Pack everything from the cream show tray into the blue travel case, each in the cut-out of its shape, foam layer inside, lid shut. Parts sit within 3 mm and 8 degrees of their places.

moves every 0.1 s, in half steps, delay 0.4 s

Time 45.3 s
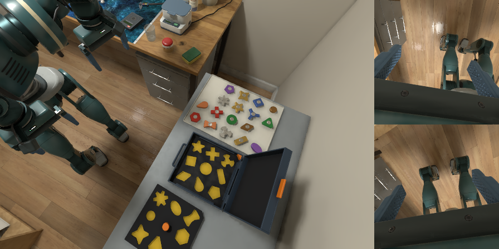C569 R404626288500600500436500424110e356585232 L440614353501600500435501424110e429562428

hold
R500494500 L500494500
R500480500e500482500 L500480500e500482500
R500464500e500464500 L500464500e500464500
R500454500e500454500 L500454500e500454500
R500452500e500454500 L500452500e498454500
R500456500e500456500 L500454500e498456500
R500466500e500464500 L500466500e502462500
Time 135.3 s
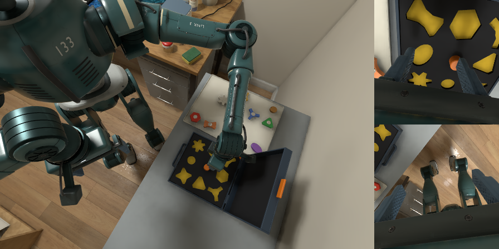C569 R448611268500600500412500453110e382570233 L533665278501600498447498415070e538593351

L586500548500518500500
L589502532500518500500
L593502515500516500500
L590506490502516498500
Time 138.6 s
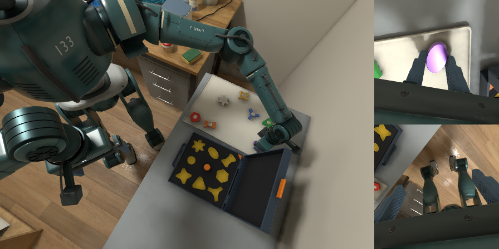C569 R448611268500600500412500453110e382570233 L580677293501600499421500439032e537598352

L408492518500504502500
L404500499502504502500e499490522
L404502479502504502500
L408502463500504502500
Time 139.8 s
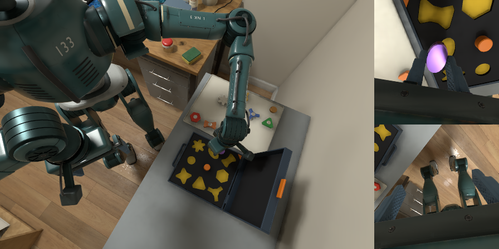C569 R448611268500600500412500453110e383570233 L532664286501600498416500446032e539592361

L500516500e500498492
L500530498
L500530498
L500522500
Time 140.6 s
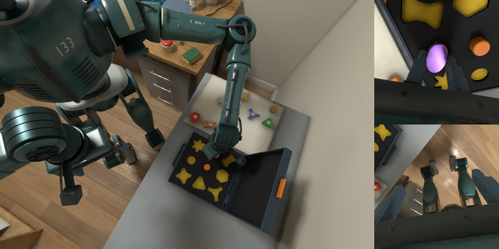C569 R448611268500600500412500453110e382570233 L530671284501600498416500446032e538594357

hold
hold
L500500500500500500528
hold
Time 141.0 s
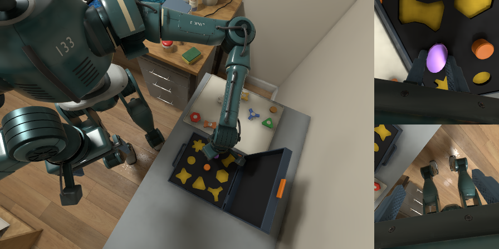C569 R448611268500600500412500453110e382570233 L530673284501600498416499446032e538595357

hold
hold
hold
hold
L501484506
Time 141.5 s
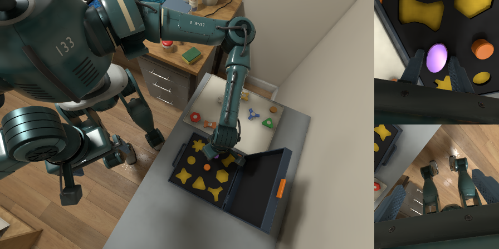C569 R448611268500600500412500453110e382570233 L530673284501600498416499446046e538595357

L504458517500502500500
L511452543500506500500
L520470576500508500500
L527488600502510500500
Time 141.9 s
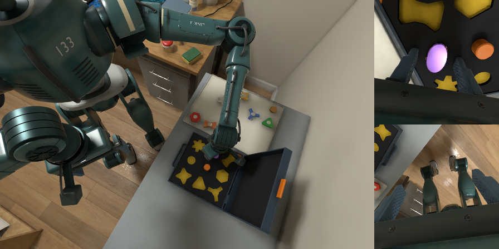C569 R448611268500600500412500453110e382570233 L530673284501600498416499446060e538595357

L527498607502512500500
L527500607500512500500
L527500607500510500500
L527500607500510500500
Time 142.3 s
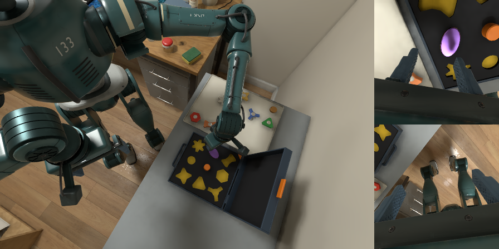C569 R448611268500600500412500453110e382570233 L532665294501600497414500449060e538591368

L527500607502510500500
L527502607502512500500
L526508604500512500500e449484571
L522518587500510500500e458490552
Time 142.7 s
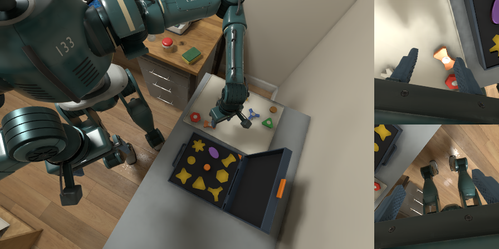C569 R448611268500600500412500453110e382570233 L539665318502600498410501457060e532587391

L514534554500506500500e481496522
L508534528
L504518509
L500504502
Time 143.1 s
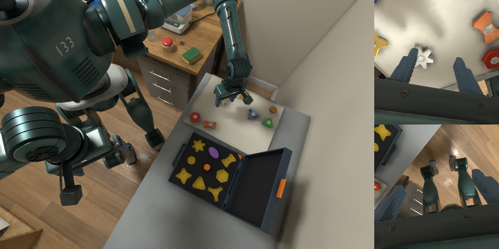C569 R448611268500600500412500453110e382570233 L545666341502600498406501465060e521582409

hold
hold
L500518500500502500504
L500536500
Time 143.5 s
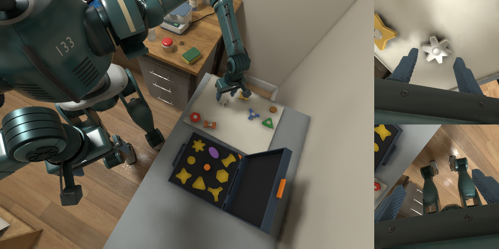C569 R448611268500600500412500453110e382570233 L547672349502600498405501467060e519582412

L500536500
L500528500
L500514500
L500504500
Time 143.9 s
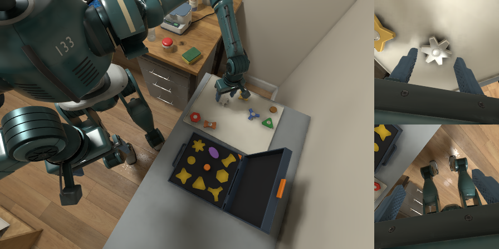C569 R448611268500600500412500453110e383570233 L547674349502600499405501468064e519582411

hold
hold
L500500500500500500460
L500500500500500500460
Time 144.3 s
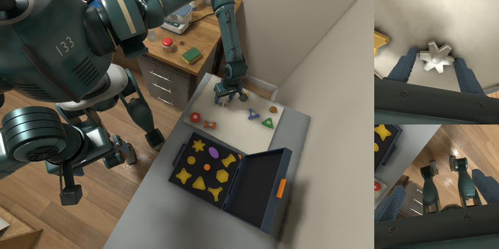C569 R448611268500600500412500453110e383570233 L547679349502600498405501468064e522583408

L500500500500500500460
L500500500500500500460
L500500500500500500490
L500500500500500500490
L500482498500500500490
L499448496
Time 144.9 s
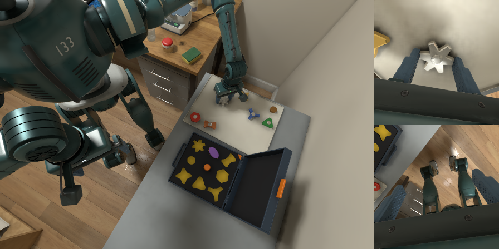C569 R448611268500600500412500453110e383570233 L547679349502600498405502468054e521583408

L488428479500504500500
L470432450500506500500
L457452425500506500500
L451478409502506500500
L448496404500506502500
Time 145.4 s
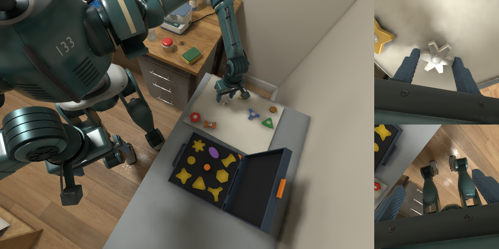C569 R448611268500600500412500453110e383570233 L547672349502600498405502468054e520582410

L446500404500506502500
L446498404500506500500
L444500401500506500500
L444500401498506500500e534520395
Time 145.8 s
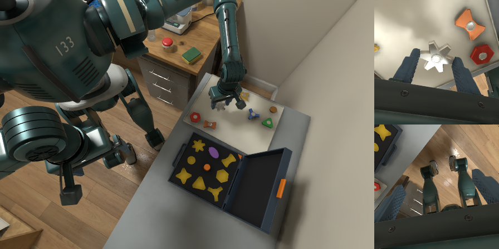C569 R448611268500600500412500453110e383570233 L537664331502600499404501473054e524583405

L446500404498506500500e526514395
L455502416e516512403
L463510436500504500500
L478512462
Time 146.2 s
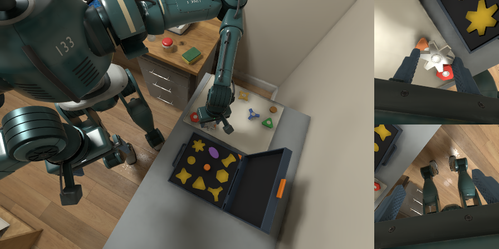C569 R448611268500600500412500453110e383570233 L524664310501600499403500477054e534589385

L491506486
hold
hold
hold
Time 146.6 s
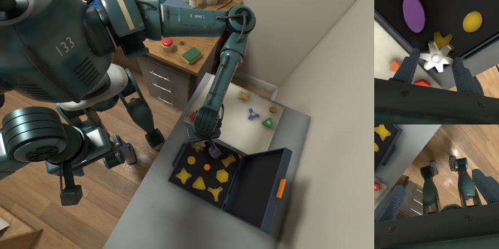C569 R448611268500600500412500453110e383570233 L515665293501600498402501480054e538592364

L500516498
L501530496
L501528496
L502520498
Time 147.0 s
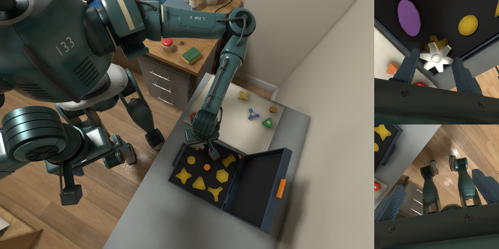C569 R448611268500600500412500453110e383570233 L514666292501600498402500480054e538592362

L500516502
L500512500
hold
hold
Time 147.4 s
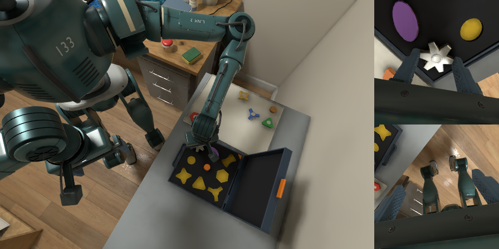C569 R448611268500600500412500453110e382570233 L514671291501600498402500481054e538594361

hold
L500502502
L500494502
L500486502
L500482500
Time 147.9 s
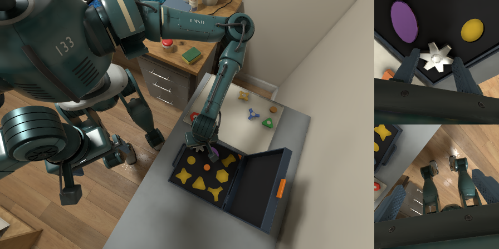C569 R448611268500600500412500453110e383570233 L514672291501600498402500481054e538595361

L500488498
L500494498
L500498500
hold
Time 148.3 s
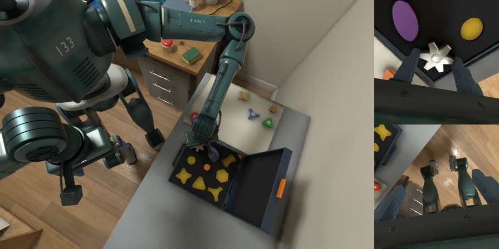C569 R448611268500600500412500453110e382570233 L514670292501600498402500480054e538594361

hold
L500508500
L500516500
L500516500
L500514500
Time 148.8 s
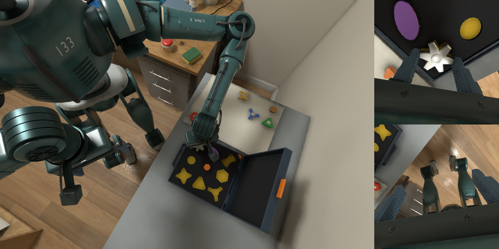C569 R448611268500600500412500453110e382570233 L514669292501600498402500480054e538594361

hold
hold
L500502500500500500510
L500502500500500500504
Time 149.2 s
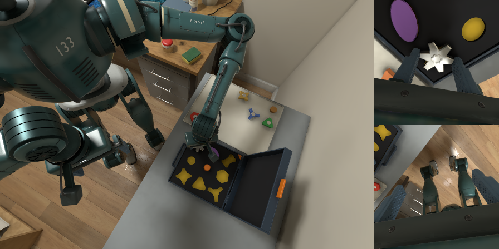C569 R448611268500600500412500453110e382570233 L514672292501600498402500481054e538595361

L500498502
L500474508
L500454518500498500500
L495460548
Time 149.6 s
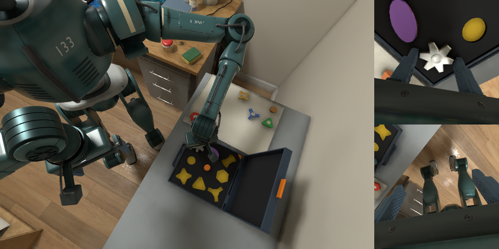C569 R448611268500600500412500453110e382570233 L514673292501600498402500481063e538595361

L494480581500496500500
L493492595
L493500597500496502500
L494506593500496502500
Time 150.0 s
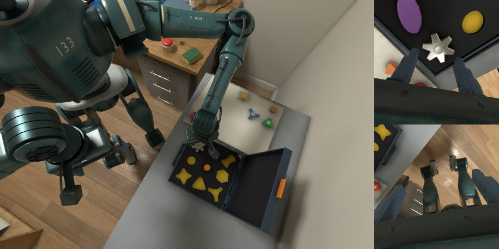C569 R448611268500600500412500453110e383570233 L514667295501600498402500480058e538593364

L493514587502496500500
L495528560
L497536530500498500500
L499524512
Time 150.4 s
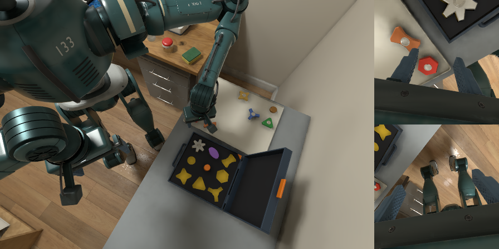C569 R448611268500600500412500453110e382570233 L513665315501600497403500477058e535590383

hold
L500500500
hold
hold
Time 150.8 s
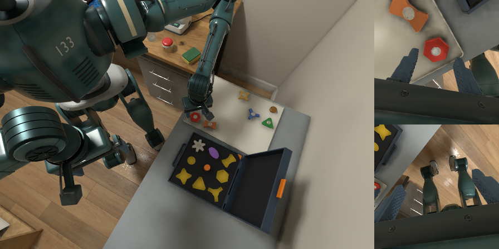C569 R448611268500600500412500453110e382570233 L512671327501600498403500475058e530587395

hold
L500520500500500500496
L500536500
L500536500
L502526500
L500516502
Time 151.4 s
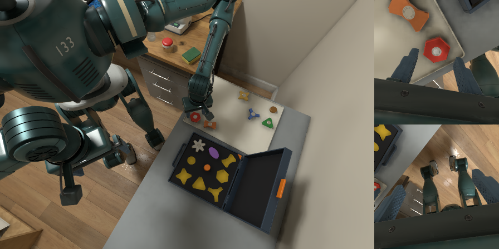C569 R448611268500600500412500453110e382570233 L512672327501600498403500475058e530587395

hold
hold
hold
L500498498500500500460
